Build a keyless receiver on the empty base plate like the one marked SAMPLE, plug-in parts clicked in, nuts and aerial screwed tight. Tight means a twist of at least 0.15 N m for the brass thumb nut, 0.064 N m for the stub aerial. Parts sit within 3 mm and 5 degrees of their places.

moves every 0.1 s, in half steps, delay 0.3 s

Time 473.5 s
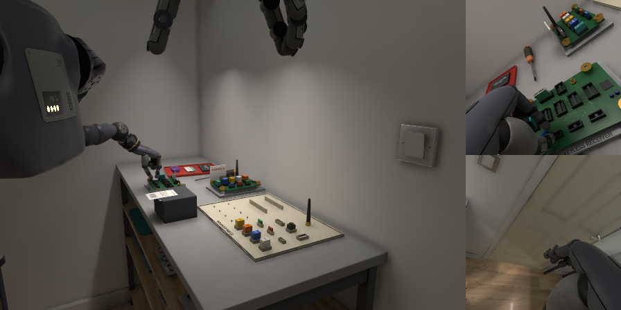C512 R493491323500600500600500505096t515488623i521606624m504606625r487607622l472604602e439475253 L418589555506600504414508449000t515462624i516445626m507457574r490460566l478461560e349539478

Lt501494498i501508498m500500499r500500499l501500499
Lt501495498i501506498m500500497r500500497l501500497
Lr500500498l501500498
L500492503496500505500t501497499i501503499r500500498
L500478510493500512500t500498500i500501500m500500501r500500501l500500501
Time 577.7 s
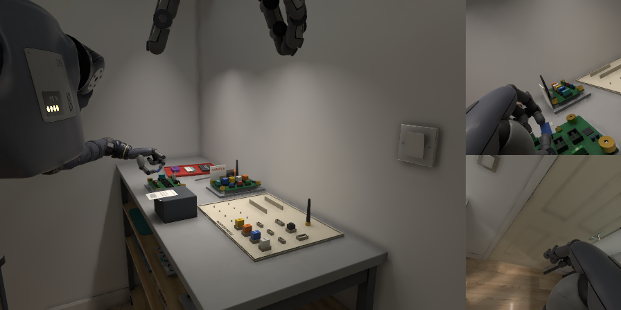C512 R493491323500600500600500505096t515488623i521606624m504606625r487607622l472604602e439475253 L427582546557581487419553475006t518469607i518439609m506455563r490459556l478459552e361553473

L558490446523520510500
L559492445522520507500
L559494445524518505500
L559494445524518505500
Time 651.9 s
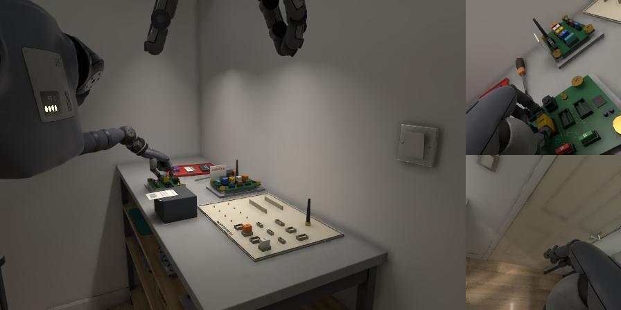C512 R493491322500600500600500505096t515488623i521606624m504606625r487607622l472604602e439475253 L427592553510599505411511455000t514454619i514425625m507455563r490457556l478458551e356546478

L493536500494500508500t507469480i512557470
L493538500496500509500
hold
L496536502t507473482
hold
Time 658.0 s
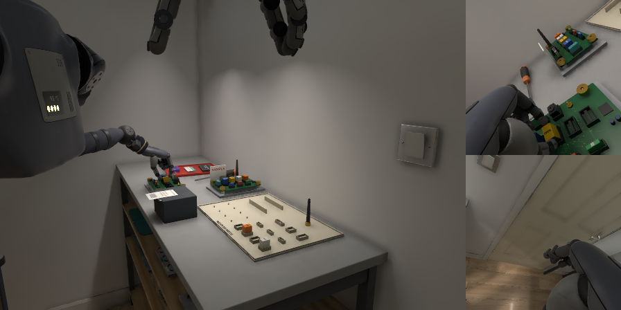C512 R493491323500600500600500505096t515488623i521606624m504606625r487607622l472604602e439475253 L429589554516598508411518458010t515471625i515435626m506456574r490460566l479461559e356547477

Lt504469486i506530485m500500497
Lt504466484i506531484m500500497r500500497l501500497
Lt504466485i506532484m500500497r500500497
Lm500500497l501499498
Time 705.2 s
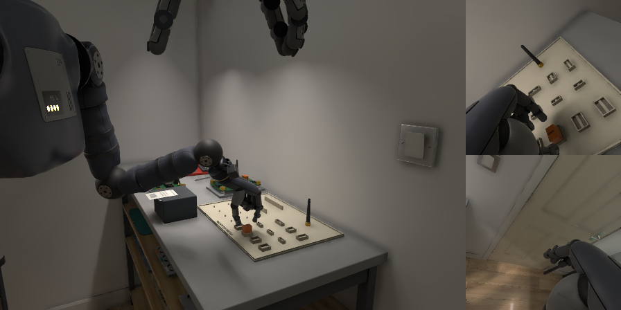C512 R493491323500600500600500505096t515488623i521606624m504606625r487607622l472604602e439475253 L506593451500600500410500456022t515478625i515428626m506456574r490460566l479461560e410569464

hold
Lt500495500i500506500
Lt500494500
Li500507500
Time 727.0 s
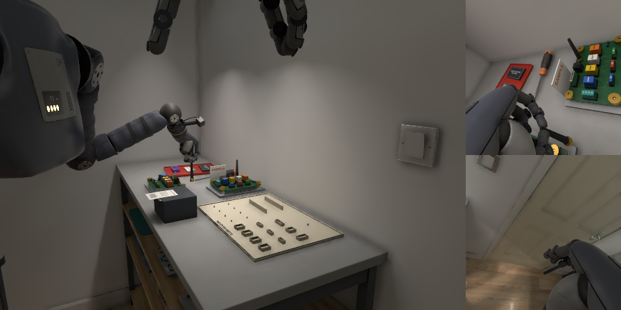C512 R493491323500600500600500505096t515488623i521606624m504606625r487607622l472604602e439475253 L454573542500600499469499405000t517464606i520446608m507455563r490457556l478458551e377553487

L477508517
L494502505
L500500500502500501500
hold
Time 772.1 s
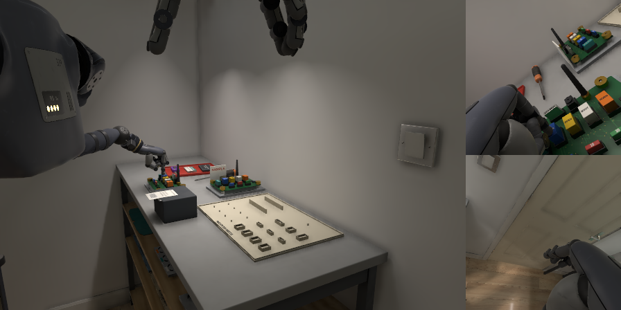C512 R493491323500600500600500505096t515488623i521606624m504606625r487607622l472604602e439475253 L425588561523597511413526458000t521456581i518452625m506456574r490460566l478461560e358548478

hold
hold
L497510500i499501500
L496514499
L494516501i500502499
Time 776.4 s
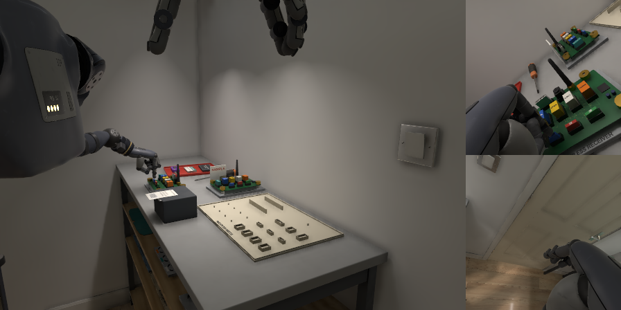C512 R493491323500600500600500505096t515488623i521606624m504606625r487607622l472604602e439475253 L418590554523597511413525458000t521456581i517453624m506456574r490460566l478461560e353548469

L498508499
L497510498
L497512498
hold
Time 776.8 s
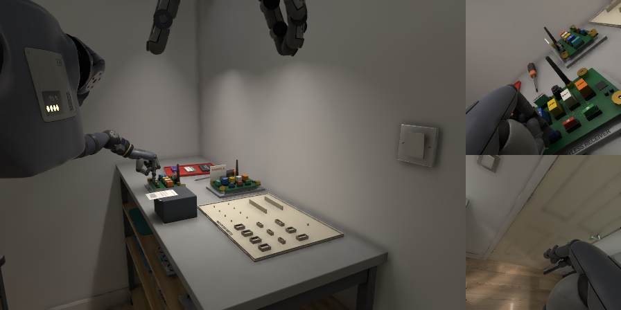C512 R493491322500600500600500505096t515488623i521606624m504606625r487607622l472604602e439475253 L418591554523597511413526458000t521456581i517453624m506456574r490460566l478461560e354549469

Li500498501
hold
hold
hold
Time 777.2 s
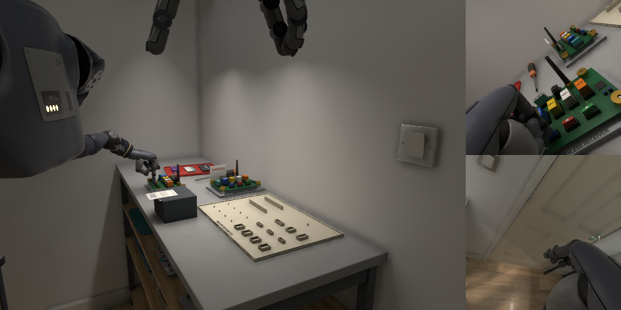C512 R493491322500600500600500505096t515488623i521606624m504606625r487607622l472604602e439475253 L418591554523597511413526458000t521456581i517452624m506456574r490460566l478461560e354549469

L500512500
L502514501i499500500
hold
hold
Li500499500
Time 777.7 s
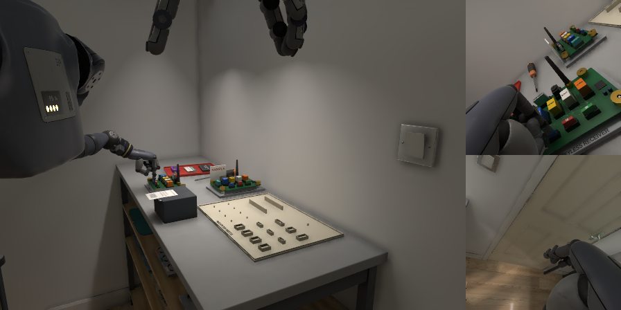C512 R493491322500600500600500505096t515488623i521606624m504606625r487607622l472604602e439475253 L418591554524597511413526458000t521456581i517452625m506456574r490460566l478461560e354549469

hold
hold
L499508502i499497501
L500502500i499496502
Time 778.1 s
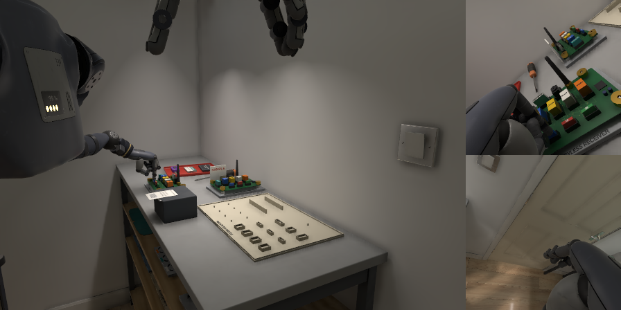C512 R493491322500600500600500505096t515488623i521606624m504606625r487607622l472604602e439475253 L418591554524597511413526458000t521456581i517452624m506456574r490460566l478461560e354549469

L502496501
L502490501i500499500
L502480501i500501500
L502476501i500501500
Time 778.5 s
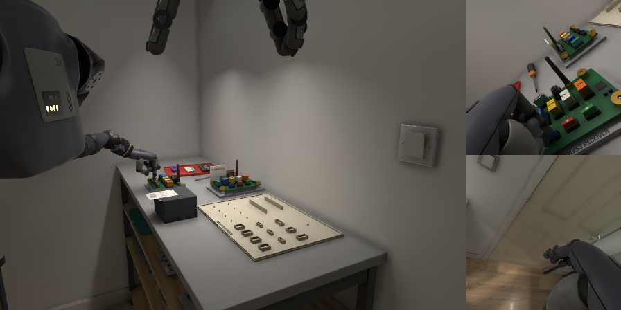C512 R493491322500600500600500505096t515488623i521606624m504606625r487607622l472604602e439475253 L418590554523597511413526458000t521456581i517451625m506456574r490460566l478461560e354549469

L500484500
hold
hold
hold
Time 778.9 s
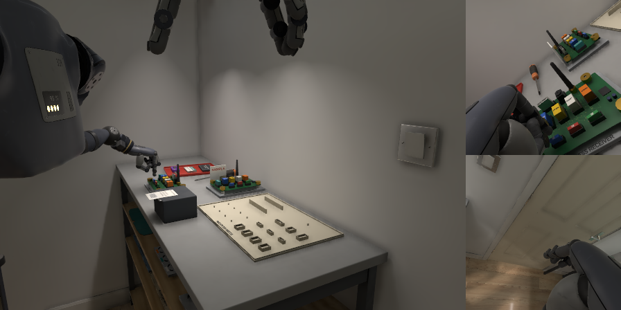C512 R493491323500600500600500505096t515488623i521606624m504606625r487607622l472604602e439475253 L418586554523597511413525458000t521456581i517452624m506456574r490460566l478461560e352547470

L506500489
L510500477
L511506473
L512510474
L508512483
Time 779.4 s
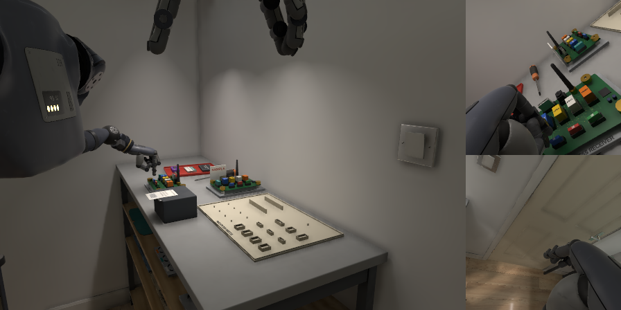C512 R493491323500600500600500505096t515488623i521606624m504606625r487607622l472604602e439475253 L419586553523597511413525458000t521456581i517453624m506456574r490460566l478461560e352548469

L503512492
L501512498
L500510500
L500508500
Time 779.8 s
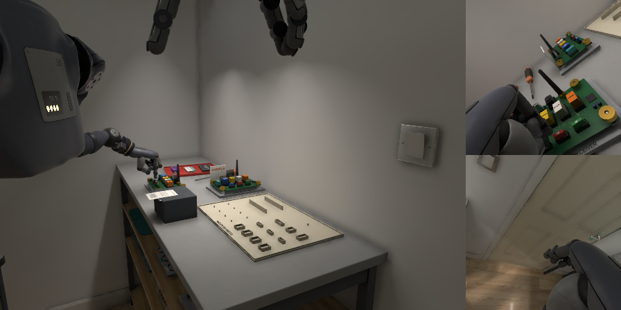C512 R493491323500600500600500505096t515488623i521606624m504606625r487607622l472604602e439475253 L421588548523597511413525458000t521456581i517453624m506456574r490460566l478461560e352549465

L500506500
L497508500
L497510500
L498512503
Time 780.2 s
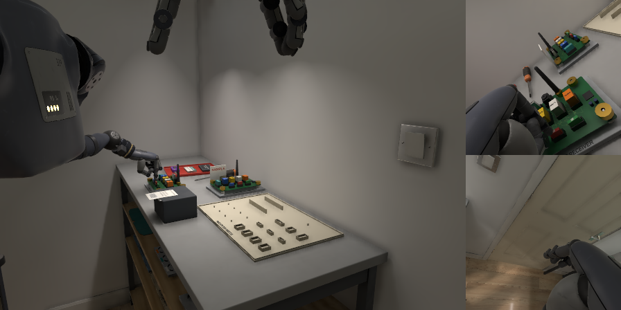C512 R493491323500600500600500505096t515488623i521606624m504606625r487607622l472604602e439475253 L421590548523597511413526458000t521456581i517453624m506456574r490460566l478461560e353550465

L498514503
Li500498501
hold
hold
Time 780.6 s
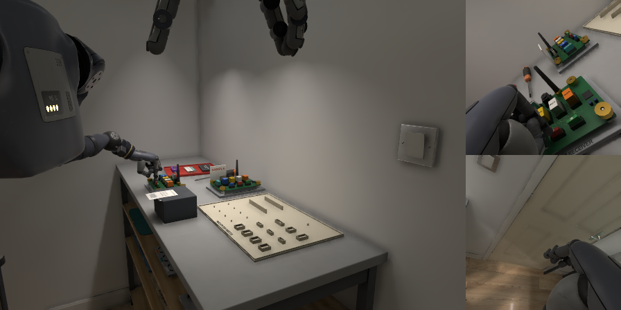C512 R493491322500600500600500505096t515488623i521606624m504606625r487607622l472604602e439475253 L421591548524597511413526458000t521456581i517453624m506456574r490460566l478461560e353550465

L497508500i499498501
L499500502
L500492500
L501486498
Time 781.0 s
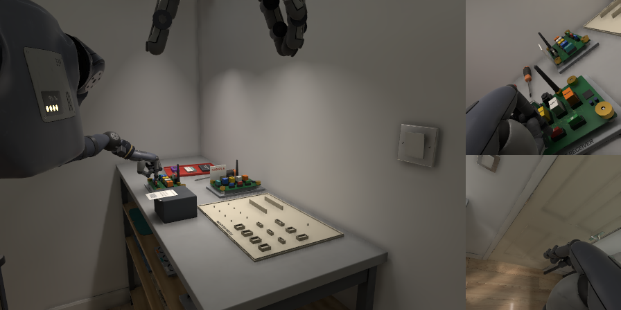C512 R493491322500600500600500505096t515488623i521606624m504606625r487607622l472604602e439475253 L421591548524597511413526458000t521456581i517452625m506456574r490460566l478461560e353550465

L504480491
L510480480i500499500
L514488468
L517496460
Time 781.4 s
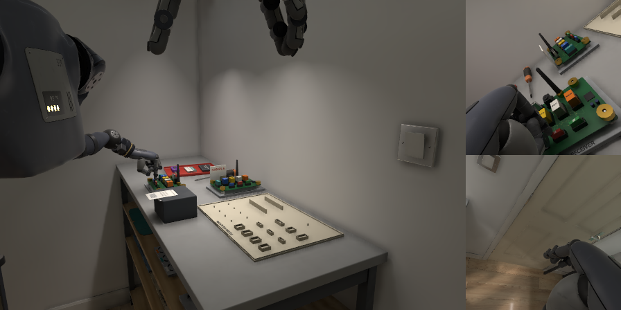C512 R493491323500600500600500505096t515488623i521606624m504606625r487607622l472604602e439475253 L421588548523597511413525458000t521456581i517452624m506456574r490460566l478461560e352549465

L517504465i500498501
L512512474i500498501
L507512488
L504512495
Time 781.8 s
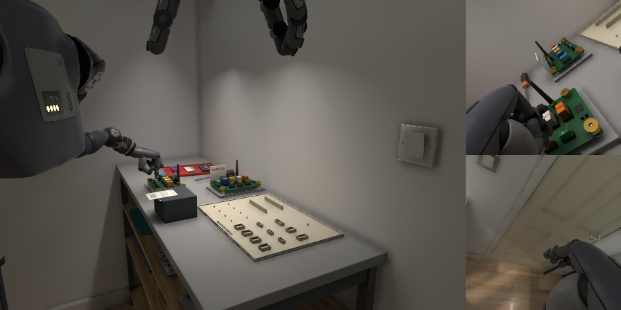C512 R493491323500600500600500505096t515488623i521606624m504606625r487607622l472604602e439475253 L425587540523597511413525458000t521457581i518454624m506456574r490460566l478461560e351550460

L501512498
L500510500
L500508500
L498506499
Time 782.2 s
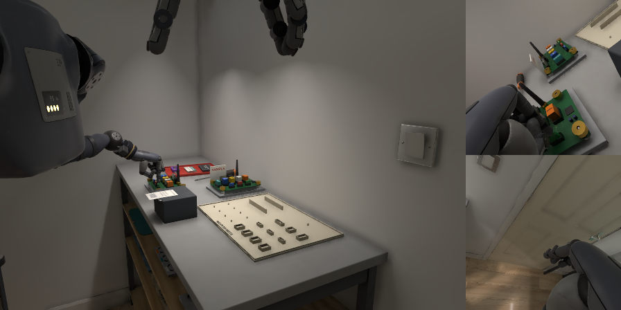C512 R493491323500600500600500505096t515488623i521606624m504606625r487607622l472604602e439475253 L426590538523597511413525458000t521456581i518452624m506456574r490460566l478461560e351551458

L498508499
L498510499i499500500
L498512499
L498514499
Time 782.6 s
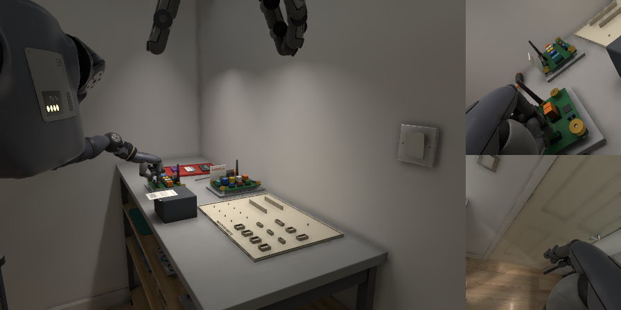C512 R493491323500600500600500505096t515488623i521606624m504606625r487607622l472604602e439475253 L426590538523597511413526458000t521456581i518452625m506456574r490460566l478461560e351551458

hold
hold
L499514502i500499500
hold
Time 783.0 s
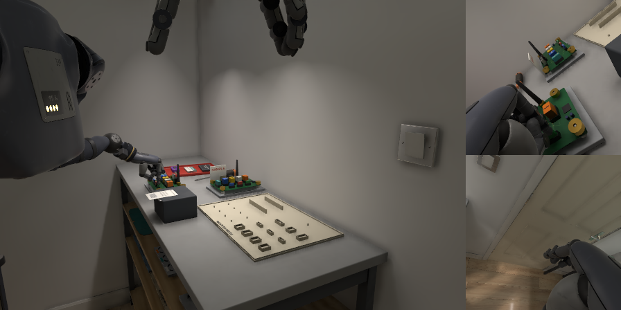C512 R493491322500600500600500505096t515488623i521606624m504606625r487607622l472604602e439475253 L426591538524597511413526458000t521456581i517452624m506456574r490460566l478461560e352551458

L497512500
L497506500
L499500502i499499501
L500492503
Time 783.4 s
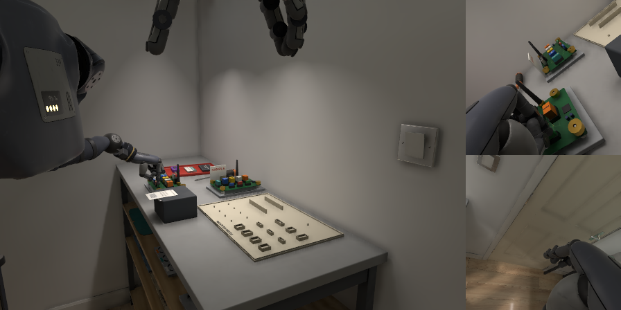C512 R493491322500600500600500505096t515488623i521606624m504606625r487607622l472604602e439475253 L426591538524596511413526458000t521456581i517454624m506456574r490460566l478461560e352551458

L499482504i499498501
L497474510
L493472522i500499500
L489476547i500501500
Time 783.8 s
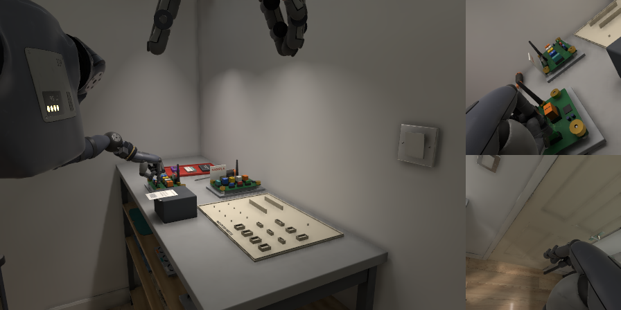C512 R493491323500600500600500505096t515488623i521606624m504606625r487607622l472604602e439475253 L426589538523597511413525458000t521456581i517452625m506456574r490460566l478461560e351550458

L487482573i500499500
L490492586
L492498587
L493504575
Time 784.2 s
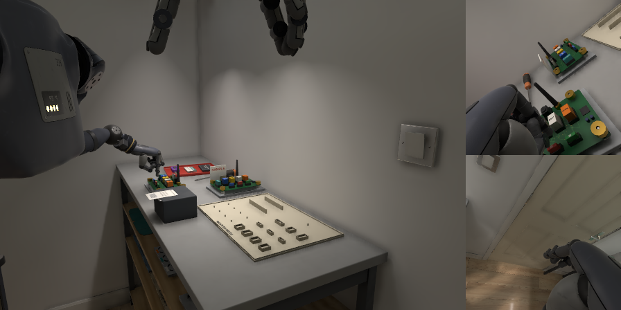C512 R493491322500600500600500505096t515488623i521606624m504606625r487607622l472604602e439475253 L424584546523597511413525458000t521456581i517453624m506456574r490460566l478461560e351548463

L494508561
L495514539
L497516520
L498516506
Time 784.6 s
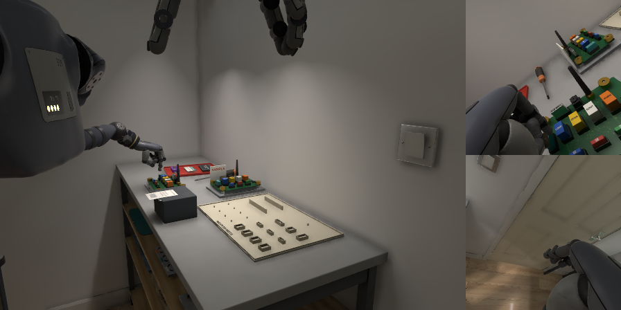C512 R493491323500600500600500505096t515488623i521606624m504606625r487607622l472604602e439475253 L422584565523597510413525458000t521456581i517452624m506456574r490460566l478461560e357545480

L499514502
L498512499
L498510499
L498508499
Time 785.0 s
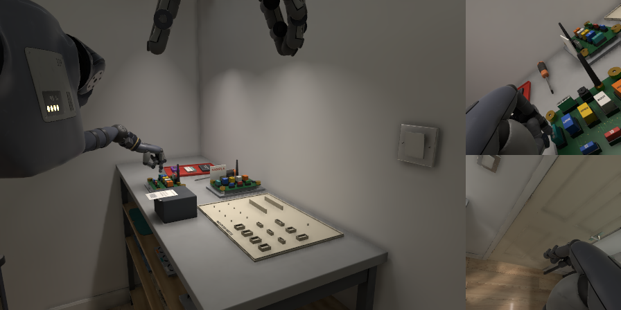C512 R493491323500600500600500505096t515488623i521606624m504606625r487607622l472604602e439475253 L421588568523597511413525458000t521456581i517452624m506456574r490460566l478461560e359546482

L498508499i499497501
L496512499
L496516499
L496520499
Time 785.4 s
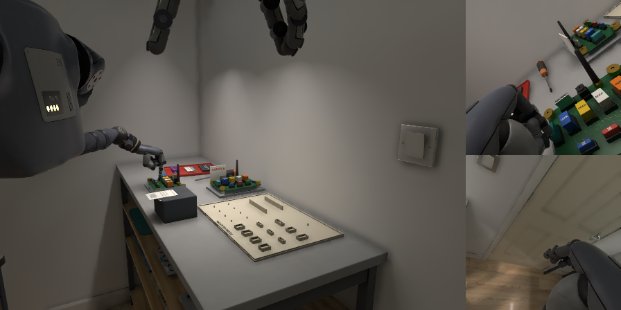C512 R493491322500600500600500505096t515488623i521606624m504606625r487607622l472604602e439475253 L421589567523597511413526458000t521456581i517452624m506456574r490460566l478461560e360547482

L496522499
hold
hold
L499514502i500499500
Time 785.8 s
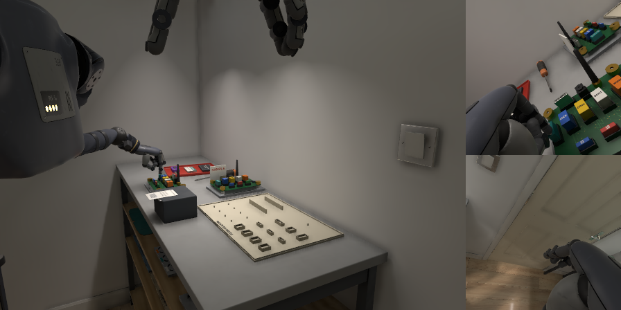C512 R493491322500600500600500505096t515488623i521606624m504606625r487607622l472604602e439475253 L421589567524596512413527458000t521456581i517451625m506456574r490460566l478461560e360547481

L500508503
L502498504
L500484503i501504499
L499458502i500502500
L492436497
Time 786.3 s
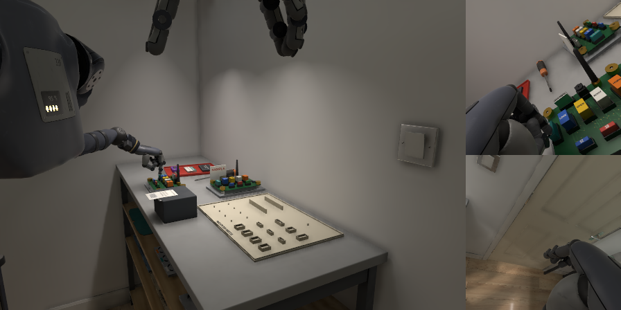C512 R493491322500600500600500505096t515488623i521606624m504606625r487607622l472604602e439475253 L421589567524597511413526458000t521456581i517451624m506456574r490460566l478461560e359547481

L480420493
L467410490
L450410487
L438416486
